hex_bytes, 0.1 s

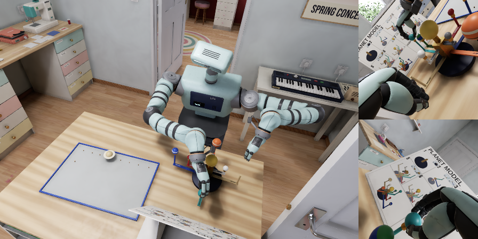R 139 757 436, 2 94 -34, 17 -34 -93, 19, tips 11 25 103, 19 56 105, 4 58 106. L 357 757 608, 0 100 0, 56 0 83, 0, tips 13 -35 104, 20 -42 105, 5 -41 105. Base. Camera 888, 4 67 74, 100 -7 0

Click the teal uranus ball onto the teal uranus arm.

800800800800800800F23800800800800800800800800800800800800800800800FF2800800800800800800800800800800800800
